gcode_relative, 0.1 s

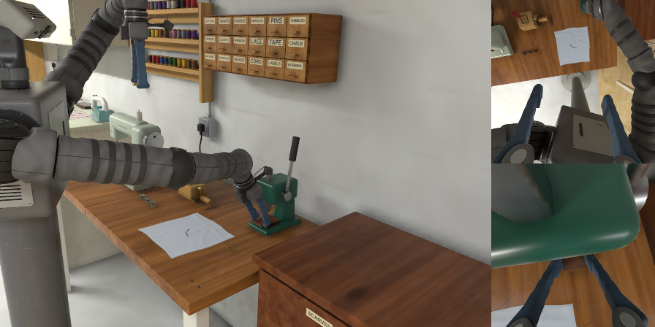R 688 167 827, 40 20 -89, 45 -89 0, 48. L 304 154 1302, 0 0 -100, 14 -99 0, 124. Camera 328 -1074 1443, 22 93 -31, 97 -23 3

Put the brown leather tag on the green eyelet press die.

T1 G91 G1 X0.3 Y1.2 Z-0.3 A-0.3 B0.0 C0.1 S62.7
